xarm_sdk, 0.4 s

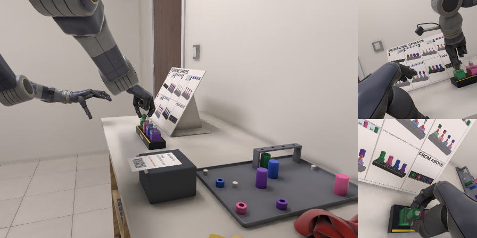R 600 -42 919, 0 0 -100, 36 -93 0, 15, tips 14 31 124, 24 61 125, 6 61 125, -10 43 56, -22 42 51. L 604 200 929, 16 -73 -66, -57 48 -66, 96, tips 15 12 123, 21 -106 124, 4 -106 125, -13 -107 122, -28 -104 102. Base. Camera -263 -584 1149, 89 39 -24, 41 -91 1
right.set_servo_cartesian([600.4, -42.0, 918.9, 179.9, -0.2, 20.9])
right.set_gripper_position(133)
right.move_thumb(14.4, 31.3, 124.1)
right.move_index(23.9, 61.5, 125.4)
right.move_middle(6.3, 61.2, 124.8)
right.move_ring(-10.0, 43.2, 56.0)
right.move_little(-21.8, 41.9, 51.0)
left.set_servo_cartesian([604.1, 199.6, 928.8, -134.9, -20.2, -149.0])
left.set_gripper_position(850)
left.move_thumb(15.1, 12.0, 123.1)
left.move_index(21.1, -105.7, 124.2)
left.move_middle(4.0, -106.2, 125.3)
left.move_ring(-12.5, -106.9, 121.6)
left.move_little(-28.1, -104.4, 102.2)
base.move(0.0, 0.0, 0.0)

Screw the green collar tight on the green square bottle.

right.set_servo_cartesian([601.1, -41.7, 918.2, 179.9, -0.2, 20.9])
right.set_gripper_position(228)
right.move_thumb(15.1, 26.0, 124.1)
right.move_index(24.0, 68.1, 125.3)
right.move_middle(6.3, 67.9, 124.7)
right.move_ring(-10.0, 42.2, 58.0)
right.move_little(-21.2, 41.1, 51.6)
left.set_servo_cartesian([604.4, 199.8, 928.6, -135.0, -20.1, -149.0])
base.move(0.0, 0.1, 0.0)
